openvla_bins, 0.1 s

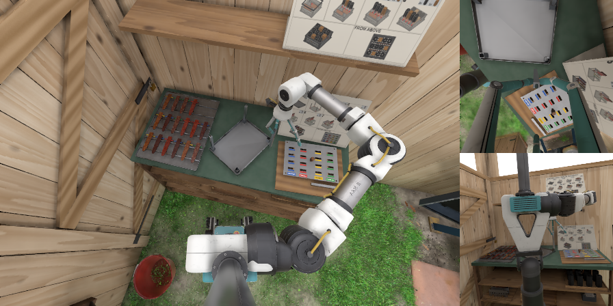R 233 -112 1004, 1 42 91, 94 -30 14, 96, tips 0 -13 200, 11 7 201, -119 69 177. Base. Camera 1085, 0 -41 -91

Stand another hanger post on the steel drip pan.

125 123 131 130 129 130 118 128 128 128 128 128 128 128 128 128 128 128 128
